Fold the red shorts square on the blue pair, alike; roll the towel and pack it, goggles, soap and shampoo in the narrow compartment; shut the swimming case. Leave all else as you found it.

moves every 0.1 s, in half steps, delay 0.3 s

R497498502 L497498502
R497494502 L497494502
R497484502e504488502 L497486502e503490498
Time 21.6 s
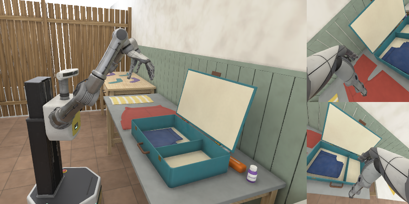C518 R486551521500600500600500509104t509490633i525612635m507613635r489613631e421569488 L488563638500600500400500491104t509510633i525388635m506387635r489387631e410561690

R497472502e503476501 L497474502e504476500
R497460502e503464501 L497462502e503464498
R497452502e501456506 L497452502e503460493
R497446502e502452511 L498446501e504456491
R497450502e503456508 L498452501e504458495
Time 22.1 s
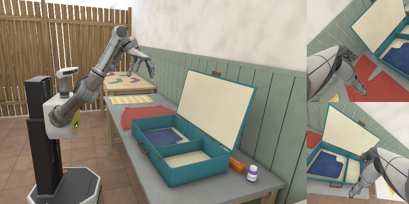C518 R486545521500600500600500509104t509490633i525612635m507613635r489613631e420564489 L487556638500600500400500491104t509510633i525388635m506387635r489387631e410555690

R498458501e504460502 L497458502e504462500
R498460501e503462501 L497458502e504462500
R498458501e504460502 L498458501e503462498
R497456502e504460502 L497458502e503460498
R497454502e502458503 L497456502e503460498
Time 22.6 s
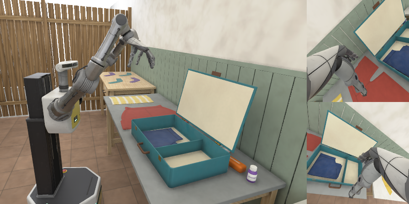C518 R486532521500600500600500509104t509490633i525612635m507613635r489613631e420551490 L488544638500600500400500491104t509510633i525388635m506387635r489387631e410543689

R497456502e502458503 L497456502e503460498
R497460502e503462501 L497458502e503462498
R497460502e504464502 L497460502e504462500
R497458502e504462502 L498460501e503462498
R497456502e502460503 L498458501e505462497
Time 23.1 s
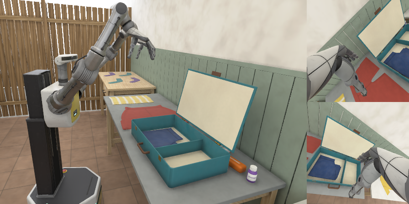C518 R486522521500600500600500509104t509490633i525612635m507613635r489613631e420540490 L487533638500600500400500491104t509510633i525388635m506387635r489387631e410532689

R497460502e504462500 L497460502e504464500
R497472502e506472494 L497472502e504468507
R497486502e504486495 L497486502e503482505
hold
hold
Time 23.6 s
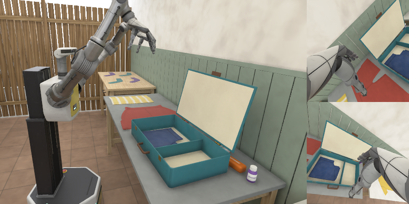C518 R486512521500600500600500509104t509490633i525612635m507613635r489613631e421530489 L488523638500600500400500491104t509510633i525388635m506387635r489387631e410521690

hold
R497496502
hold
R497496502
R498496504502502499500
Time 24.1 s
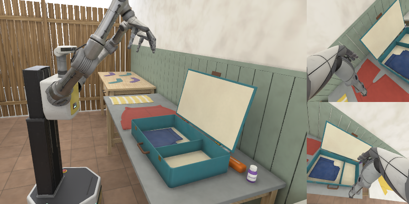C518 R486512521500600500600500509104t509490633i525612635m507613635r489613631e421529488 L488523638500600500400500491104t509510633i525388635m506387635r489387631e410521690

R500496507505504497500
R502496511508504495500
R504496514513506494500
R505494516516508495500
R506492520519510493500e499504494
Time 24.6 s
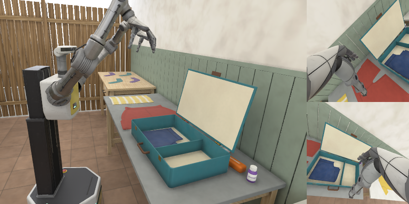C518 R487511522502600505600497506104t509490633i525612635m507613635r489613631e421530488 L488523638500600500400500491104t509510633i525388635m506387635r489387631e410521690

R506490525525512491500e495506489
R505488527530514491500e499510487
R506488532533514493500e501512487
R506486536539514494500e500514486
R505482537545516496500e499516484
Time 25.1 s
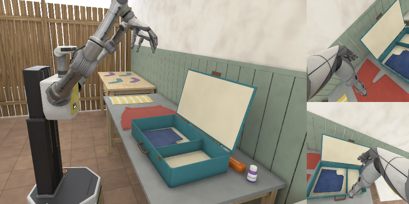C518 R489509528510597523599491495104t509490633i525612635m507613635r489613631e420532485 L487523638500600500400500491104t509510633i525388635m506387635r489387631e410521690

R501478539549516495500e498518482
R496476543554516499500e497518480
R493474542559514503500e497518480
R489470542563514506500e494520480
R486470542567512512500e494522480
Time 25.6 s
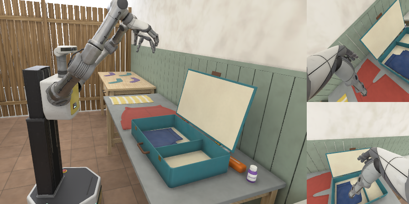C518 R491504540519578559597494476104t509490633i525612635m507613635r489613631e419536480 L488523638500600500400500491104t509510633i525388635m506387635r489387631e410520690

R481466541572510516500e493520478
R477464538575508522500e492520476
R474464533579506528500e491522475
R472464527582504536500e490522476
R471466521582502541500e488522477
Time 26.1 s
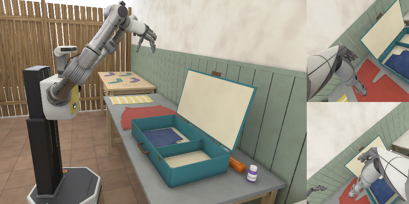C518 R488494552521530593593524471104t509490633i525612635m507613635r489613631e416540474 L488523638500600500400500491104t509510633i525388635m506387635r489387631e410521690

R469468515584498547500e488522477
R469470510585494553500e488522477
R470474505585492560500e485522476
R471480499585488565500e483522477
R475488494584486570500e481522477
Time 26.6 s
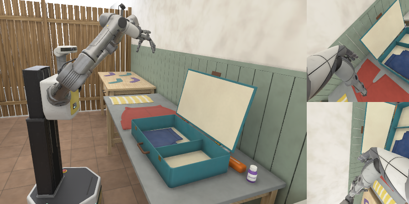C518 R481482557525463590571570509104t509490633i525612635m507613635r489613631e411546467 L488523638500600500400500491104t509510633i525388635m506387635r489387631e410520690

R480496491583482573500
R480502491583480576500
R482508490580478579500
R483512492579474580500
R485518495577472582500
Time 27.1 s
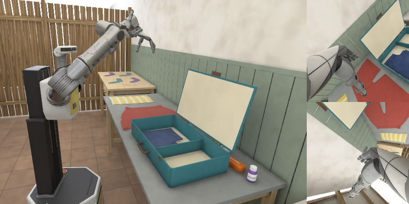C518 R476479553559432545509560580104t509490633i525612635m506613635r489613631e405551460 L488523638500600500400500491104t509510633i525388635m506387635r489387631e410521690

R488520496577470582500
R492520498583470583500
R501520497590468587500
R516518495600468591500
R543522490600478588500e519512504
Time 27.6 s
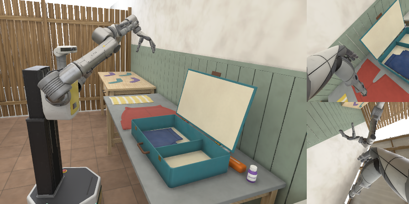C518 R475485550590464525468485593104t509490633i525612635m506613635r489613631e398553455 L488523638500600500400500491104t509510633i525388635m506387635r489387631e410521690

R569536485590492580500e528506511
R581556487575506574500e538506516
R586580491557514573500e543506520
R582602496542520571500e544506522
R569620501529522569500e544502525
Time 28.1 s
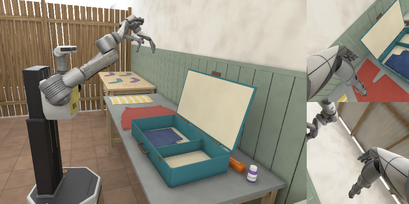C518 R492499546592522531512406531104t509490633i525612635m506613635r489613631e402556456 L488523638500600500400500491104t509510633i525388635m506387635r489387631e410520690

R552632508519522568500e542502526
R532638510511522566500e539502525
R515638512503520564500e538502526
R497632514496518561500
R482624513491516557500
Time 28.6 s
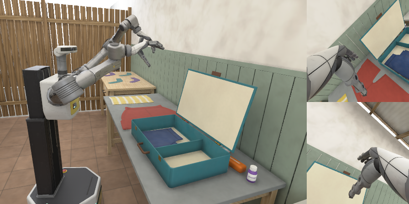C518 R506533545571565526567426503104t509490633i525612635m506613635r489613631e412557461 L488523638500600500400500491104t509510633i525388635m506387635r489387631e410521690

R473612510488512552500
R467600507488510548500
R462586503487510543500
R462572503486508537500
R463558502487504532500
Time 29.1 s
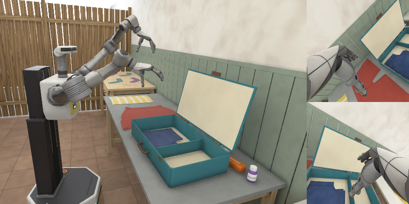C518 R500568547531594514595469495104t509490633i525612635m506613635r489613631e418557466 L488523638500600500400500491104t509510633i525388635m506387635r489387631e410521690

R465546501488504526500
R471534499491504520500e517508513
R478522499492502514500
R486514500495500510500
hold
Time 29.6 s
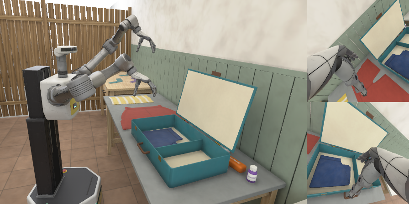C518 R490584546505600502600496491104t509490633i525612635m506613635r489613631e422557469 L488523638500600500400500491104t509510633i525388635m506387635r489387631e410521690

hold
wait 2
R497498502
R495496503
hold
hold
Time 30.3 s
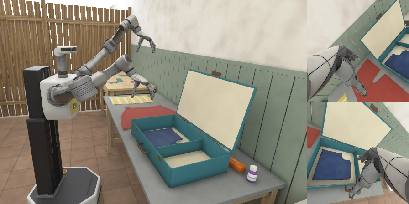C518 R488586546500600500600500491104t509490633i525612635m506613635r489613631e423558470 L488523638500600500400500491104t509510633i525388635m506387635r489387631e410521690

hold
B502503502
B506510507
B512521513
B518531519
B524540524
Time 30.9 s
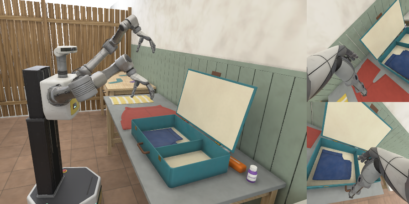C518 R488586547500600500600500492104t509490633i525612635m506613635r489613631e425557473 L487523639500600500400500490104t509510633i525388635m507387635r489387631e410521693

B527547528
B530552531
B531554534
B532555535
B531554534
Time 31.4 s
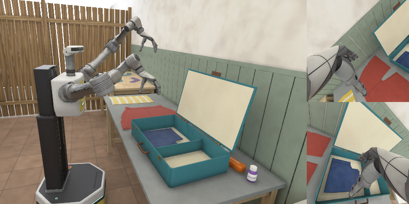C518 R503586589500600500600500502104t509490633i525612635m506613635r489613631e447557506 L494523680500600499402499480104t509510633i525388635m506387635r489387631e410521724

B529551531
B526546528
B522538524
B517529518
B511519512
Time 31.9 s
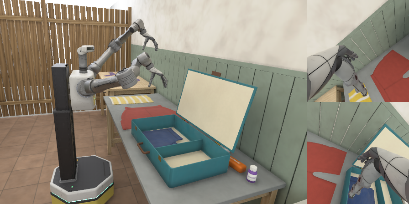C518 R515586636500600500599500513104t509490633i525612635m506613635r489613631e469557551 L495523725500600499405499470104t509510633i525388635m506387635r489387631e406521762

B505509506
L498496489
hold
hold
hold
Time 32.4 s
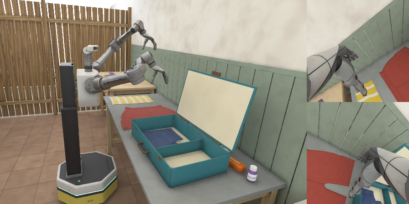C518 R517586657500600500598500518104t509490633i525612635m506613635r489613631e475557565 L493523746500600499406500465104t509510633i525388635m506387635r489387631e404520774

hold
hold
hold
hold
hold
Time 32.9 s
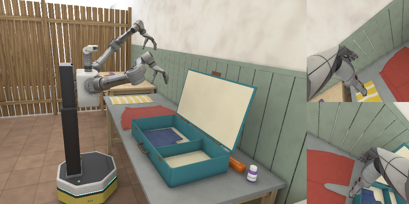C518 R518586656500600500598500518104t509490633i525612635m506613635r489613631e475557566 L493523745500600499406500465104t509510633i525388635m506387635r489387631e404521774

R501502502t500501500i500499500m500499500r500499500 L501512502t500499500i500501500m500501500r500501500
R507506503t501504501i500496501m500495500r500495500 L506526501t501496501i500504501m500505500r500505500
R513512506500502500500t501507500i500493500m500492500r500492500 L512542500t501493500i500507500m500508500r500508500
R516518507t501509500i500491500m500490500r500490500 L515556498t501491500i500509500m500510500r500510500
R522524505500504500500t502510500i500490500m500490500r500490500 L518570498t502490500i500510500m500510500r500510500
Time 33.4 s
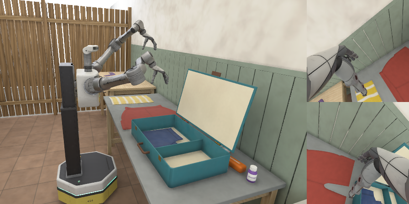C518 R518587656500600500598500518103t509492633i525610635m506611635r489611631e475558566 L494526744500600500406500465103t509508633i525390635m506389635r489389631e405522775

R527526505t502510500i500490500m500490500r500490500 L521578499t502490500i500510500m500510500r500510500
R529528505499504498500t502510500i500490500m500489500r500490500 L522582498t502489500i500511500m500511500r500510500e513532520
R529530505t502511500i500490500m500489500r500489500 L521580499t502489500i500511500m500511500r500511500
R531530504502504499500t502511500i500489500m500489500r500489500 L520580497t502489500i500510500m500511500r500511500
R532532506t500500501i500498500m500498500r500494500 L521582499500502500500t500500501i500501500m500502500r500506500
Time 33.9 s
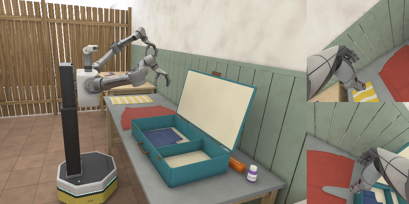C518 R526594657499600500599501515071t511507634i525594636m506595635r489595631e478562568 L500545744500600500406500465071t512493634i525406636m506406635r489405631e407530781

R534534505500502500500t500511499i500494499m500497499r500495500 L521580499t500489499i500506499m500503499r500505500
R535536504499504498500t500499500i500498500m500498500r500499500 L519580500t500501500i500502500m500502500r500501500
R537538503t500503500i500495500m500495500r500497500 L519582500t500497500i500505500m500505500r500503500e516536511
R537536503501504497500t500502500i500499500m500500501 L519582500t500497500m500501500e515534509
R538538500t502521496i499490498m500496499 L517580501t502478496i499511498m500504499
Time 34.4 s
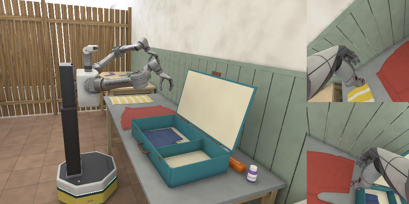C518 R534602659499600500599501512051t513518634i525584635m506586635r489584631e481567571 L506565743500600500406500466050t513481634i525416635m506414635r489416631e411540786

R539538502500504500500t500501500i500499500m500499500 L517580501t500499500i500501500m500501500
R540540503t500502500i500498500m500498500 L518582503t499505501
R540540503501504497500t498491502i501504501e512522519 L515584502m500500501
R542540502501504497500e512524519 L515582502
R543540501e513524525 L514580503t500501500
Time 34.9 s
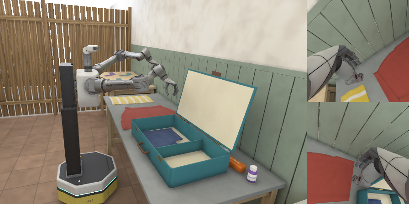C518 R547614659499600500600501509040t514524634i524579635m506582635r489582631e485574575 L512591744499600500406500466041t514476634i524421635m506418635r489418631e416550789

R543544501500502500500t500499500 L514582503
R545546500501504497500 L517584504e520546502
R549546500501504497500 L517582504e519542500
R550550497500504500500 L514582503e517550501
R551552499502504499500 L514582503e518554498
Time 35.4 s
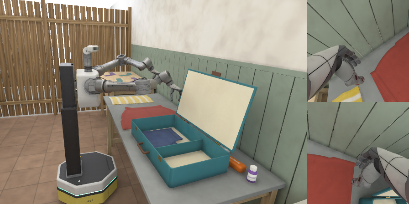C518 R560627660500600500600500506044t514521634i525581635m506581635r489582631e487580580 L517614744499600500406499466045t514480634i525419635m506419636r489418631e421562790

R554552497501504497500 L515582505e518552496
R556554495 L512582504e517556497
R556554495501504497500 L512580504e514554496
R552552496 L510574505e513550494
R545544496499502498500 L509562504e512544493
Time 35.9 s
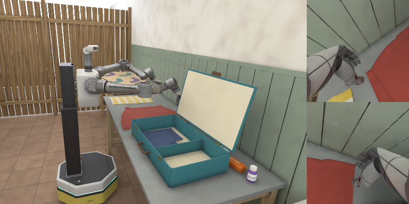C518 R575642659499600500600501503044t514521634i525581635m506581635r489582631e491588589 L522637745499600500406499466045t514480634i525419635m506419636r489418631e425575789

R533530496499502498500 L506546501e508536495
R521522499501502497500 L501532502e509524492
R509508499 L500514500
hold
L498496501
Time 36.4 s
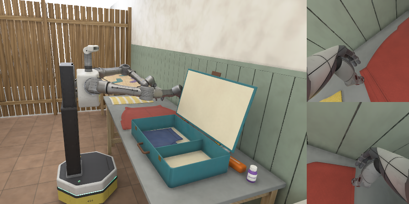C518 R587653658500600500600500500044t514521634i525581635m506581635r489582631e492595598 L525653746499600500406499466045t514480634i525419635m506419636r489418631e428584788

hold
hold
hold
L496496500
hold
